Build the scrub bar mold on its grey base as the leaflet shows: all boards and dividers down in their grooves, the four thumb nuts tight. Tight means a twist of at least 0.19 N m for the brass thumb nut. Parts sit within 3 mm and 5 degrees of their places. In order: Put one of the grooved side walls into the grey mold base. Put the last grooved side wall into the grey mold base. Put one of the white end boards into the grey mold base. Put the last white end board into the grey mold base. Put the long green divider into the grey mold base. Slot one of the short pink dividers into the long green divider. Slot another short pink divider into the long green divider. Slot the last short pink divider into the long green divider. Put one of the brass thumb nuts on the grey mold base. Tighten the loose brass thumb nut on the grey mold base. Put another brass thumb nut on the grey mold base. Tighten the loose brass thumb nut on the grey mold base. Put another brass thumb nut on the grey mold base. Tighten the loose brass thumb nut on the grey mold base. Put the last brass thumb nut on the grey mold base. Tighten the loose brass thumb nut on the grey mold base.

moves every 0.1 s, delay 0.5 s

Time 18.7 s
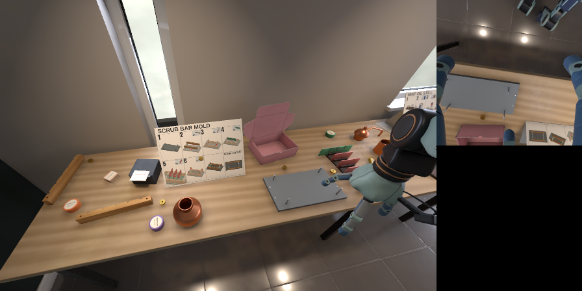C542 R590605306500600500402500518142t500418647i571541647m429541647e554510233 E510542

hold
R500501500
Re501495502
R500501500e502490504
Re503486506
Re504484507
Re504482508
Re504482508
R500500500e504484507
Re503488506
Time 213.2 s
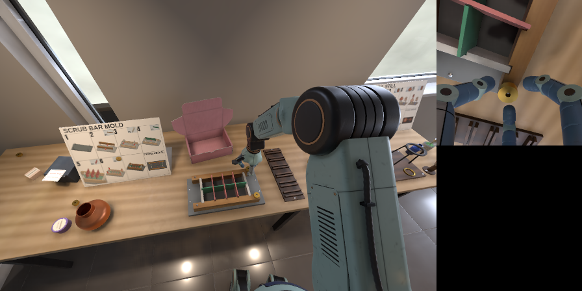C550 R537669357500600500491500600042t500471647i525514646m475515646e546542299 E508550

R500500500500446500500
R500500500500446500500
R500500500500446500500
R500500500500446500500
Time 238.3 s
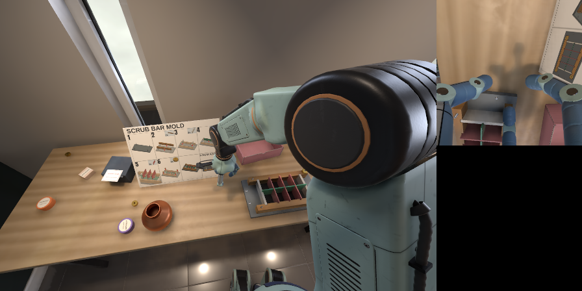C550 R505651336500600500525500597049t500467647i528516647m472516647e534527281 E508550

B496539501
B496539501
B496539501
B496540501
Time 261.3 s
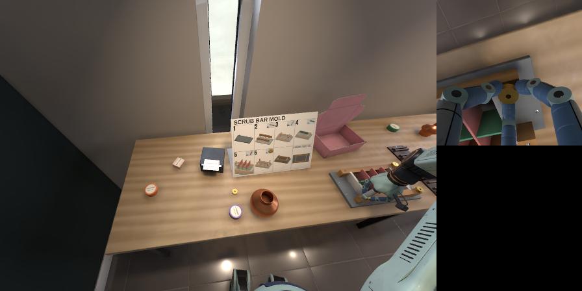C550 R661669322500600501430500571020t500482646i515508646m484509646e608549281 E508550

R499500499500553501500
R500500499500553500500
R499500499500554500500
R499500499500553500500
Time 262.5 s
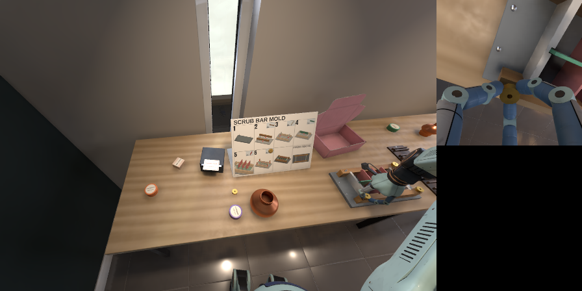C550 R661669322500600500599500489020t500483645i516509646m485510645e608550281 E508550

R499500499500553500500
R499500500500554500500t500508496i491496496m506493496
R499500500500554500500t500503499i497499499m502498499
R499500500500547500500t500499500i501501500m499501500
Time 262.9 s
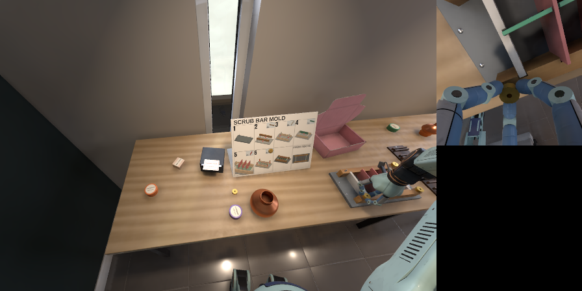C550 R661669322500600500558500419020t500483645i517509646m485509646e608550281 E508550

R499500500500507501500t500498500i503502500m497502500
R500500500500467501500t500496500i504503500m495502500
R500500500500450500500t500491500i509506500m491505501
R500500500500447500500t500491500i507505500
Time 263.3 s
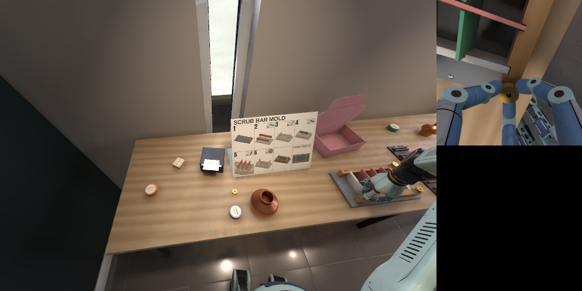C550 R661669322500600500481500402020t500482646i516508646m485509646e608550281 E508550

R500500500500446500500t500495500
R500500500500446500500i501501500
R500500500500446500500
R500500500500447500500m499500500
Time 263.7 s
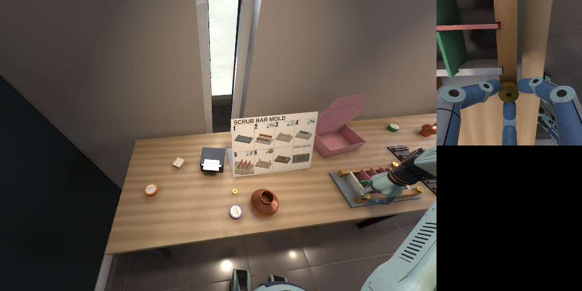C550 R661669322499600500467500406026t500478646i519510646m482510646e608550281 E508550

R500500500500446500500
R500500500500447501500
R500500500500446501500
R501500500500446500500
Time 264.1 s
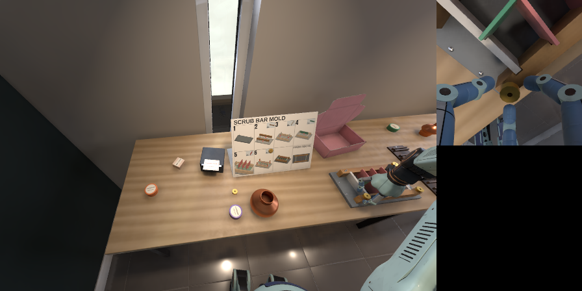C550 R661669322500600500547500412042t500471646i526515646m475515647e608550281 E508550

R500500500500446500500
R500500500500446500500
R500500500500447500500
R500500500500446501500
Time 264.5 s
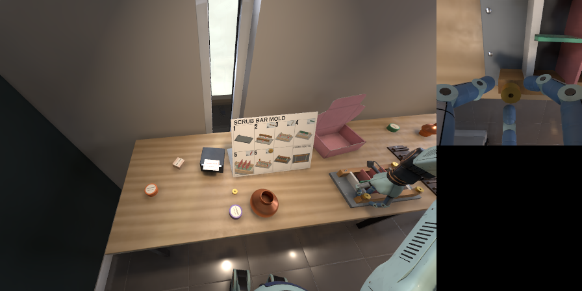C550 R661669322500600500597500474043t500471646i526515646m475515647e608550281 E508550

R500500500500445501500
R500500500500446500500
R500500500500447500500
R500500500500446500500
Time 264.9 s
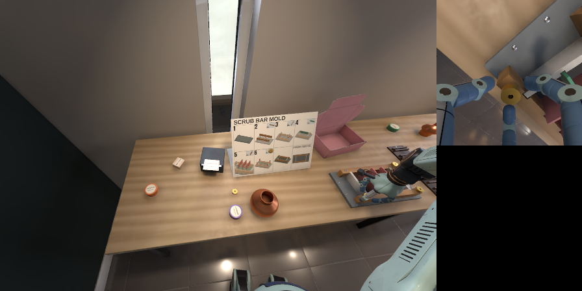C550 R661669322501600500585500553043t500471646i526515646m475515647e608549281 E508550

R500500500500446500500
R500500500500446500500
R500500500500446500500
R500500500500447500500
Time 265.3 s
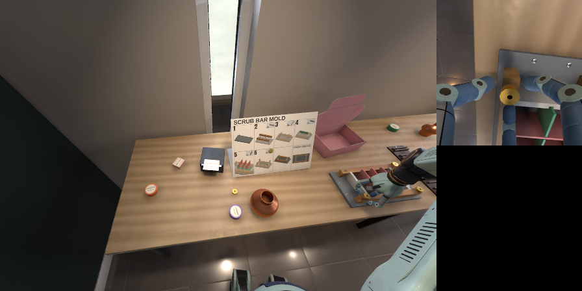C550 R661669322500600500519500598043t500471646i526515646m475515647e608549281 E508550

R500500500500446500500
R500500500500446500500t500505501i496497501m506497500
R500500500500447500500t500511501i490494501m511494500
R500500500500450500500t500512500i490494500m511494500
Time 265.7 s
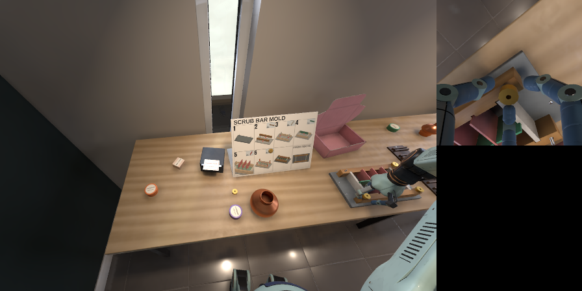C550 R661669322500600500440500580043t500471646i526515646m475515647e608549281 E508550

R500500500500469500500t500509499i491495499
R500500500500489500500t500504498i495497497m505497497
Rt500507496i492496495m509495494
Rt500511494i488493493m513492492
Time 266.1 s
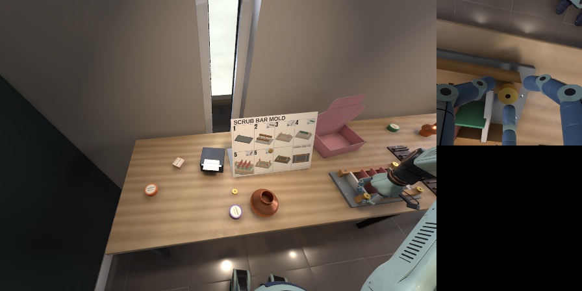C550 R661669322500600500401500511041t500472647i525514647m476514647e608550281 E508550

R500499500500504500500
R500499500500523500500i490493494
R500499500500543500500
R500499500500552500500
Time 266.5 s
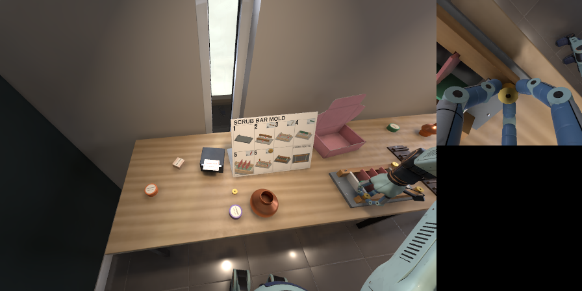C550 R661669322500600500407500464021t500481647i516509647m484509647e608550281 E508550

R500499500500554500500
R500499500500555500500
R500499499500553500500
R500499499500554500500i489494495m510490494
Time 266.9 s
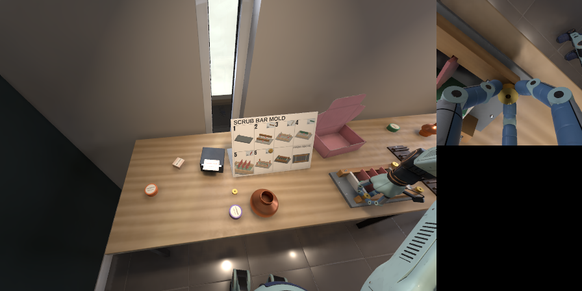C550 R661670322500600500402500478019t500481646i515508646m485510646e608550281 E508550

R500499499500554500500
R499499499499554500500
R499499499499553500500
R500499499500554500500
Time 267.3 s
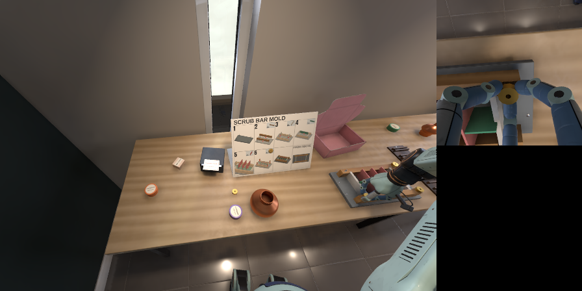C550 R661670322500600500417500555019t500482646i515508646m486510646e608550281 E508550

R499499499500554500500
R499499498500554500500
R499499498500554500500
R499499499500554500500t500509496i490493494m511489493
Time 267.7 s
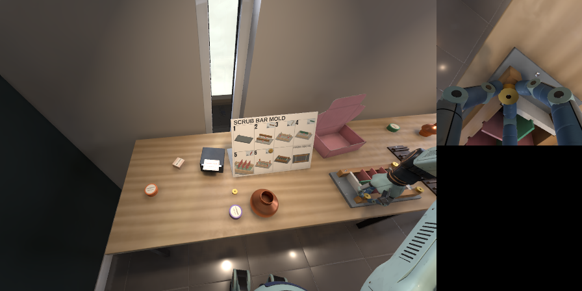C550 R661670322500600500484500599019t500482646i515509646m485510646e608550281 E508550

R499499499500555500500
R499499499500554500500
R499499499500554500500
R498499499500553500500
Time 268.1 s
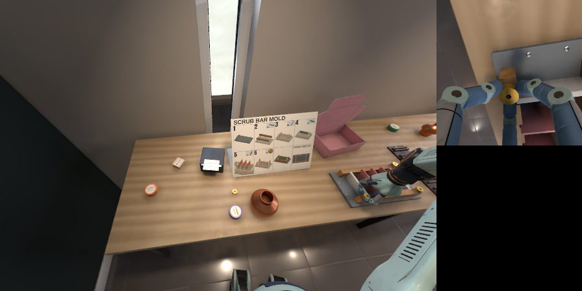C550 R661670322500600500561500579020t500482646i515509646m485510646e608550281 E508550

R498499499500554500500
R498499499500553500500
R498498500500554500500
R499498500500555500500i488493494m509489493
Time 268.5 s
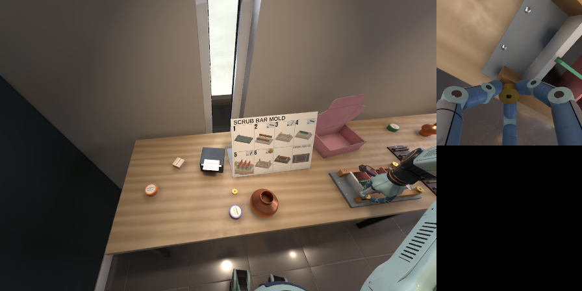C550 R661670322500600500600500508020t500482646i515509646m485510646e608550281 E508550

R499499500500555500500
R499499500500554500500
R499498500500553500500t500507497i491495496m507492496
R499498500500554500500t500503499i497499499m502497499
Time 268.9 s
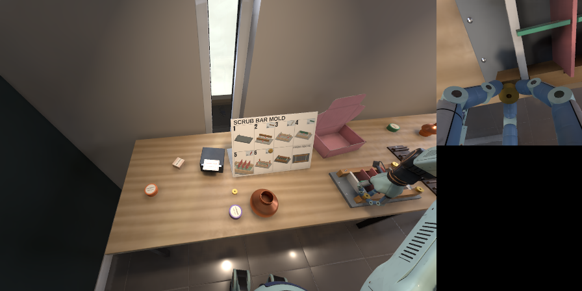C550 R661670322500600500575500433019t500482646i516509646m486510646e608550281 E508550

R499499500500546500500t500499500i501501500m499501500
R499499500500509500500t500497500i503502500m497502500
R500499500500468500500t500496500i504503500m496502500
R500500500500450500500t500490500i509506500m491505500
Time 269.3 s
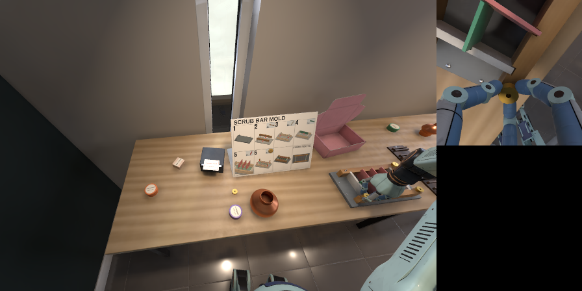C550 R661670322500600500502500400019t500481646i516508646m486509646e608550281 E508550

R500500500500447500500t500493500i507504500m492504500
R500500500500446500500i505503500
R500500500500446500500
R500500500500446500500m498500500
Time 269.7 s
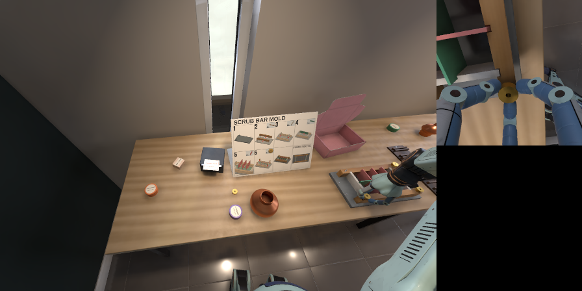C550 R661669322500600500451500413024t500479647i517509646m484510646e608550281 E508550

R500500500500447501500
R500500500500446501500
R500500500500445500500
R500500500500447500500
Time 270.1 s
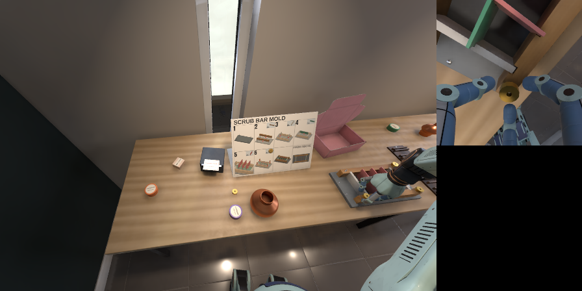C550 R661669322500600500527500404041t500471647i525514646m476515646e608550281 E508550

R500500500500447500500
R500500500500447500500
R500500500500445500500
R500500500500446501500
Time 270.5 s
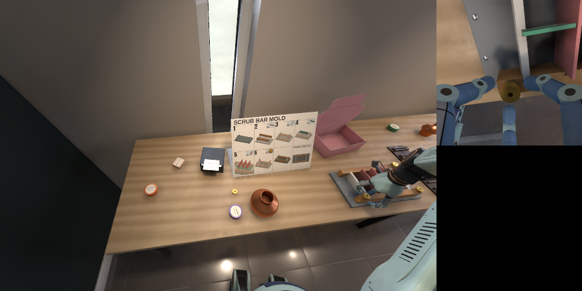C550 R661669322500600500590500455043t500471647i526514646m474515646e608550281 E508550

R500500500500447501500
R500500500500447500500
R500500500500447500500
R500500500500446500500
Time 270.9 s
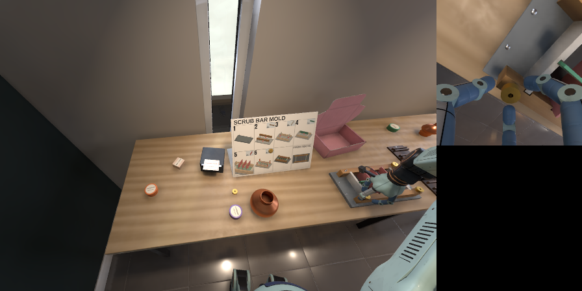C550 R661669322501600500594500535043t500471647i526515646m474515646e608549281 E508550

R500500500500446500500
R500500500500446500500
R500500500500447500500
R500500500500447500500
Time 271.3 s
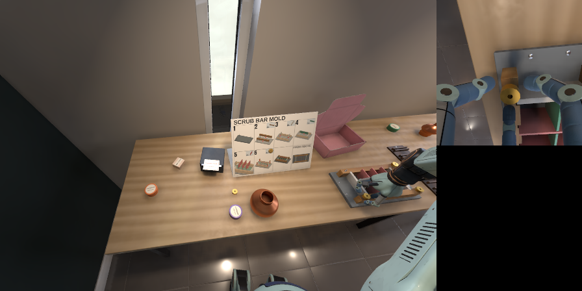C550 R661669321500600500538500592043t500471647i526515646m474515646e608549281 E508550

R500500500500446500500
R500500500500446500500
R500500500500446500500t500506500i495498500m505498500
R500500500500445500500t500512500i490495500m510495500
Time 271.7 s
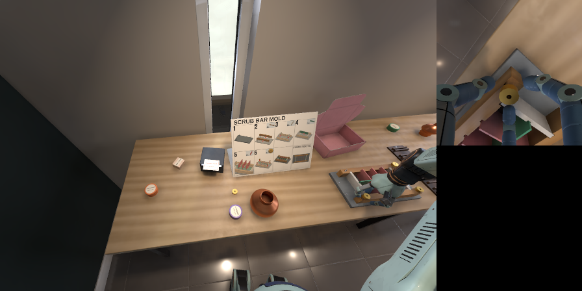C550 R661669322500600500458500591043t500471647i526515646m474515646e608549281 E508550

R500500500500450500500t500512500i490494500m510494500
R500500500500470500500t500508500i490494500m510494500
R500500500500490500500t500502499i499499499m501499499
Rt500505497i497498497m504498497
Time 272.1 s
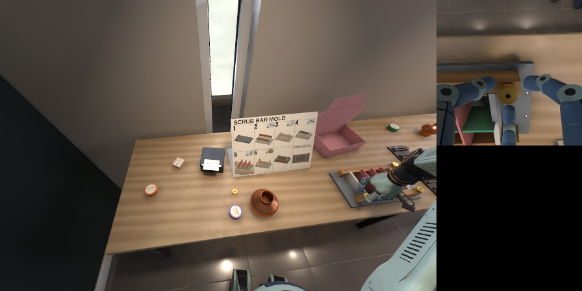C550 R661669322500600500405500532043t500471647i526515646m474515646e608550281 E508550

R499500501500500500500t500509495i492495494m509495494
R499500501500504500500t500511495i490494494m511494494
R499499500500523500500
R499499500500543500500t500511495i490494495m510493495
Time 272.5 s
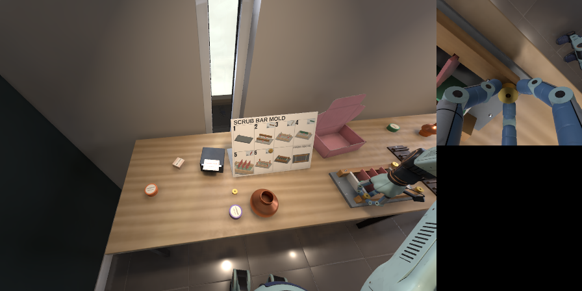C550 R661669322500600500406500465022t500481648i516509647m483510647e608550281 E508550

R500499500500552500500
R500499500500554500500m509492495
R500499500500554500500
R499499500500554500500
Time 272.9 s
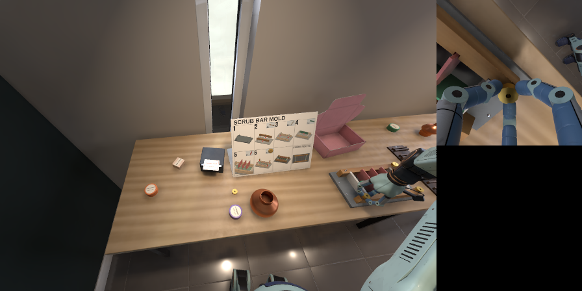C550 R661670322500600500406500466020t500482646i515509645m485509645e608550281 E508550

R500499500500554500500
R500499499500553500500
R500499499500554500500
R500499499500555500500m510490494
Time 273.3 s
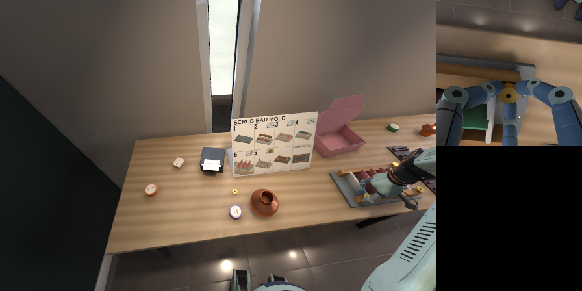C550 R661670322500600500407500537020t500482646i515509645m485510645e608550281 E508550

R500500499500554500500
R499500499500554500500
R499499499500554500500
R499499499500554500500
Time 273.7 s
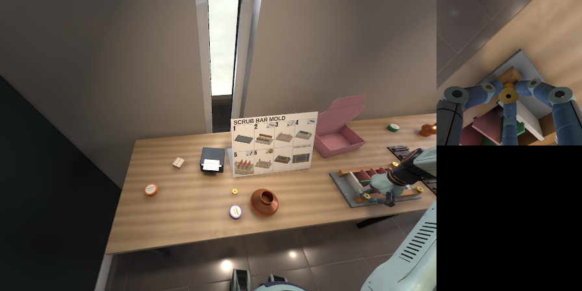C550 R661670322500600500463500593020t500482646i515509645m485510646e608550281 E508550

R499500499500554500500
R499500499500553500500
R499499499500553500500
R499500499500554500500
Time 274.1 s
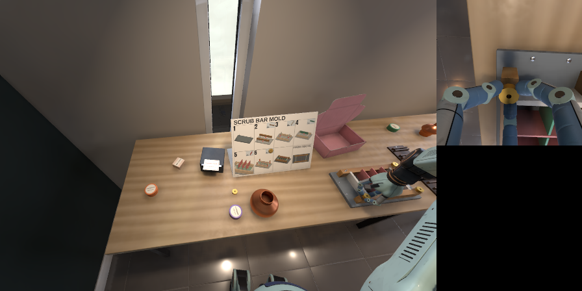C550 R661670322501600500544500590019t500483646i515509645m485510646e608550281 E508550

R499500499500554500500i490493495m509489494
R499499499500554500500
R499500499500553500500
R499500499500554500500
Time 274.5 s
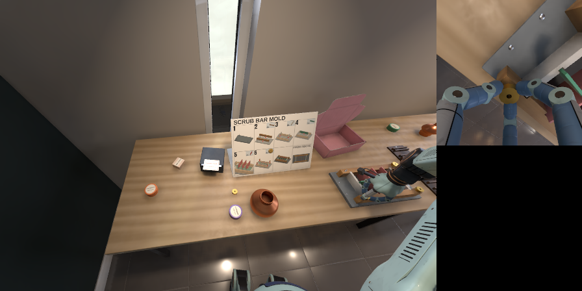C550 R661670322501600500596499529020t500483646i515509645m485510646e608550281 E508550

R498500499500554500500
R498500499500554500500
R499500500500554500500
R499500500500554500500t500508497i491496496m506493496
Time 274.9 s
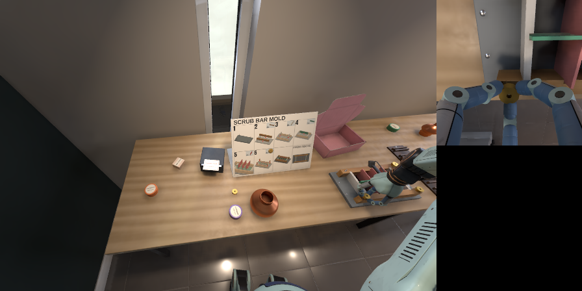C550 R661670322500600500587500450020t500482646i515509645m485510646e608550281 E508550

R499500500500554500500t500503499i497499499m502497499
R499500500500546500500t500499500i501501500m499501500
R499500500500508500500t500497500i503502500m497502500
R499500500500467500500t500496500i504503500m495502500
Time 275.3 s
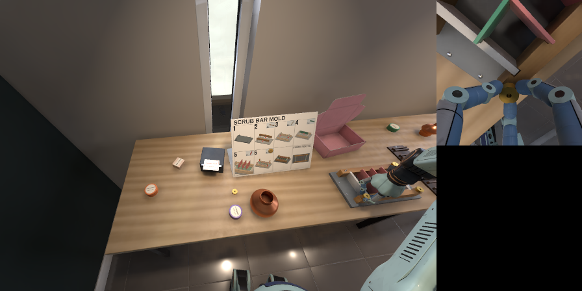C550 R661670322500600500522500402019t500482646i516509645m486510645e608550281 E508550

R500500500500450500500t500490499i509505500m491504500
R500500500500446500500t500492500m492503501
R500500500500446500500i505503501
R500500500500447500500
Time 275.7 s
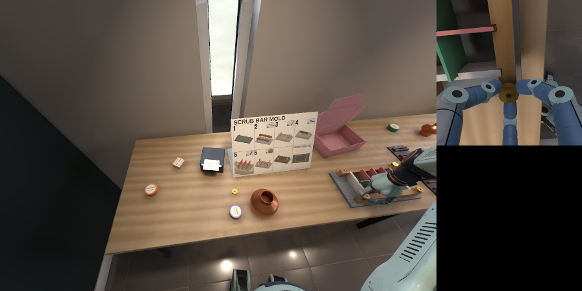C550 R661670322500600500447500415022t500481647i517509646m485511646e608550281 E508550

R500500500500447501500
R500500500500445501500
R500500500500446500500m499500500
R500500500500447500500
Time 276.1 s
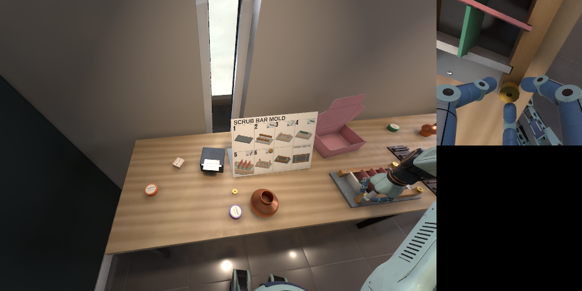C550 R661670322500600500508500400039t500472646i524513646m478514646e608550281 E508550

R500500500500447500500
R500500500500446500500
R500500500500446500500
R500500500500445500500
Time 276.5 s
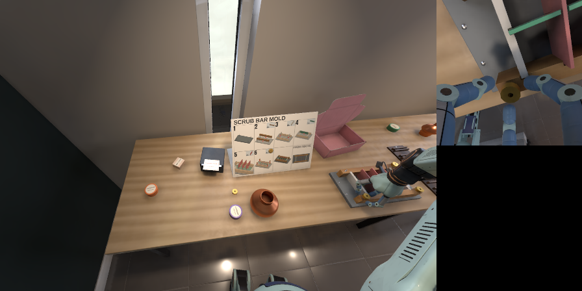C550 R661670322500600500579500438043t500471647i526515647m475514646e608550281 E508550

R500500500500446501500
R500500500500447501500
R501500500500446500500
R500500500500447500500
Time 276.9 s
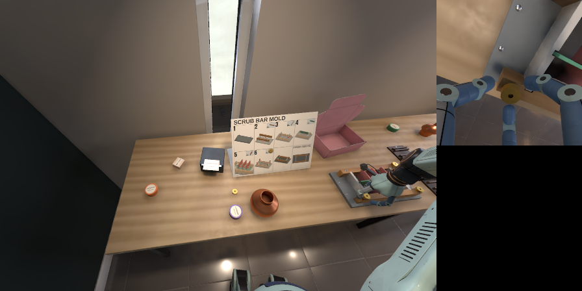C550 R661670322500600500599500514043t500471647i526515647m475514646e608550281 E508550

R500500500500446500500
R500500500500445500500
R500500500500446500500
R500500500500446500500
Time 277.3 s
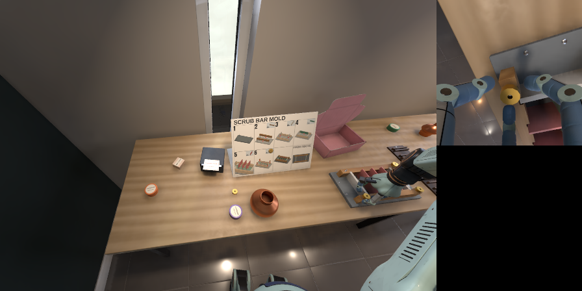C550 R661670322500600500556500583043t500471647i526515647m475514646e608550281 E508550

R500500500500446500500
R500500500500446500500
R500500500500446500500
R500500500500447500500t500506500i495497500m505497500
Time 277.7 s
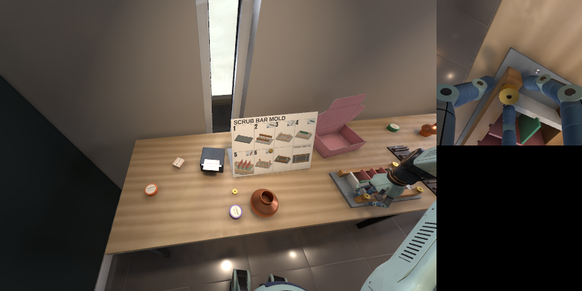C550 R661670322500600500478500598043t500471647i526515647m475514646e608550281 E508550

R500500500500446500500t500512500i489494500m510494500
R500500500500449500500t500512500i489494500m510494500
R500500500500470500500t500508500i490494500m510495500
R500500500500489500500t500503498i497498498m503498498
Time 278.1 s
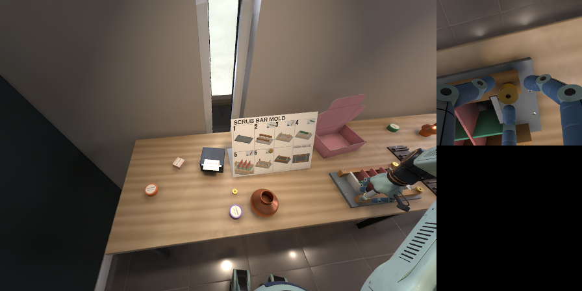C550 R661670322500600500413500549043t500471647i526515647m475514646e608550281 E508550

Rt500506496i494496495m507496495
Rt500511494i489493492m512494492
R499500500500504500500t500510495m511494494
R499499500500523500500
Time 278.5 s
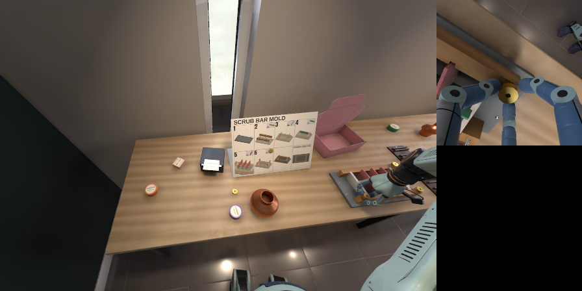C550 R661670322500600500404500473025t500480647i518510647m482510647e608550281 E508550

R500499500500543500500i491494495
R500499500500552500500m509493495
R500499500500554500500
R500499499500554500500
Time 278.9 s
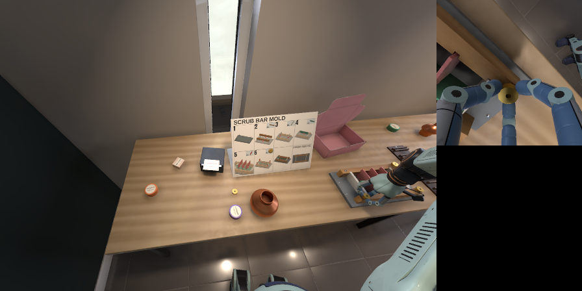C550 R661670322500600500407500464020t500481646i515509646m485509646e608550281 E508550

R500499499500553500500
R500499499500554500500
R500499499500555500500
R499499499500554500500m509491494
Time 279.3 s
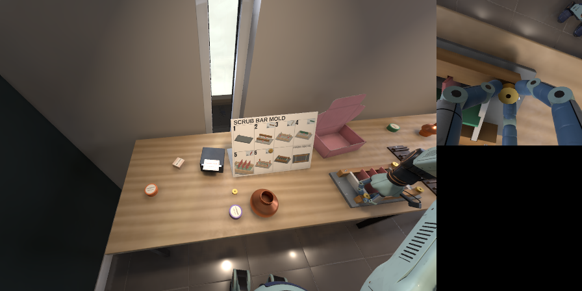C550 R661670322500600500404500528020t500481646i515508645m485509645e608550281 E508550

R499499499500554500500
R499499499500553500500
R499499499500554500500
R499499499500554501500
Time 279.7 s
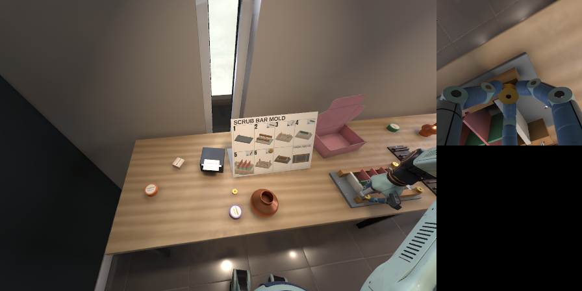C550 R661670322500600500446500584020t500482646i515509645m485510646e608550281 E508550

R499499499500554501500
R499499499499554500500
R499499499499553500500
R499499499500553500500
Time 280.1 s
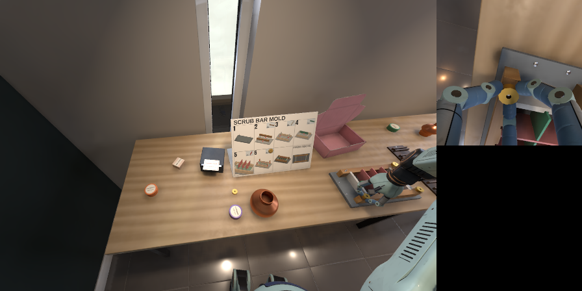C550 R661670322501600500524499597020t500482646i515509645m484509646e608550281 E508550

R499499499500554500500
R499499499500554500500
R498499499500554500500
R498499499500553500500
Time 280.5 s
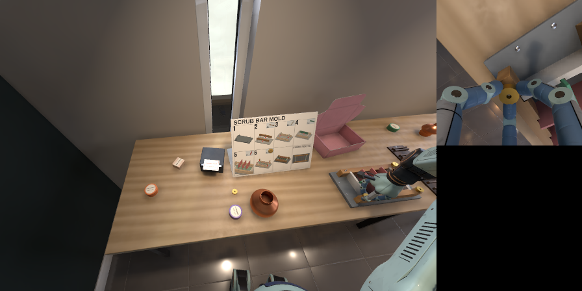C550 R661670322500600500588500548020t500482646i515510645m485510645e608550281 E508550

R499499499500554500500
R499499500500555500500m508490494
R499499500500554500500
R499499500500554500500
